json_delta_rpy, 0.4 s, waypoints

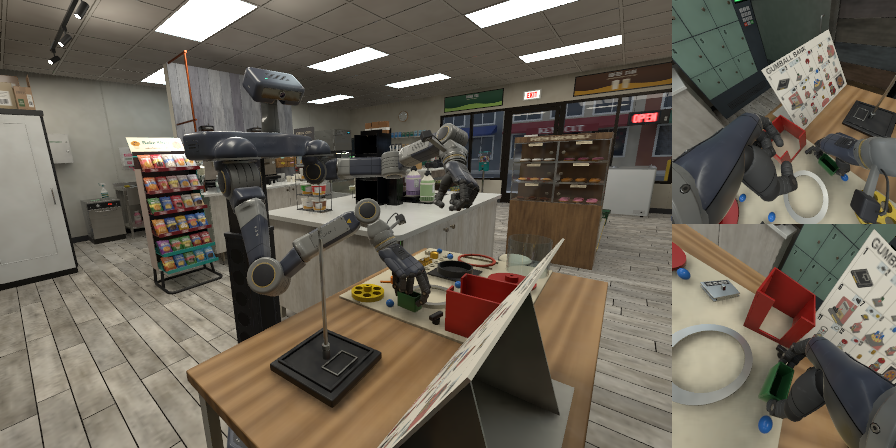R 565 -136 956, 3 8 -100, 94 -34 0, 52, tips 15 10 125, 23 77 125, 6 77 125, -9 40 59, -21 41 53. L 626 -41 1161, -29 -30 -91, -76 65 3, 13, tips 17 -27 106, 18 -67 107, 6 -44 74, -10 -40 66, -21 -39 60. Base. Camera 769 -852 1314, -49 84 -22, 87 49 -4

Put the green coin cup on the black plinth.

{"right": {"position": {"x": -16.2, "y": -35.3, "z": 51.6}, "rotation": {"roll": 0.4, "pitch": 1.3, "yaw": 5.3}, "grip": 0.38, "thumb": {"thumb_x": 0.9, "thumb_y": 11.8, "thumb_z": -0.8}, "index": {"index_x": -0.6, "index_y": -6.2, "index_z": -0.7}, "middle": {"middle_x": -0.1, "middle_y": -6.3, "middle_z": -1.2}, "ring": {"ring_x": -0.1, "ring_y": 0.7, "ring_z": -1.7}, "little": {"little_x": -0.4, "little_y": 1.2, "little_z": -2.7}}, "left": {"position": {"x": -0.4, "y": 1.1, "z": 0.6}, "rotation": {"roll": 0.0, "pitch": -0.1, "yaw": 0.5}, "thumb": {"thumb_x": 0.6, "thumb_y": 0.8, "thumb_z": 0.7}, "index": {"index_x": 0.0, "index_y": 0.1, "index_z": -0.1}, "middle": {"middle_x": 0.0, "middle_y": -0.2, "middle_z": -0.3}, "ring": {"ring_x": -0.1, "ring_y": -0.4, "ring_z": -0.6}, "little": {"little_x": 0.2, "little_y": 0.1, "little_z": -0.9}}, "base": {"forward": 0.3, "left": -0.5, "turn_left": 0.0}}
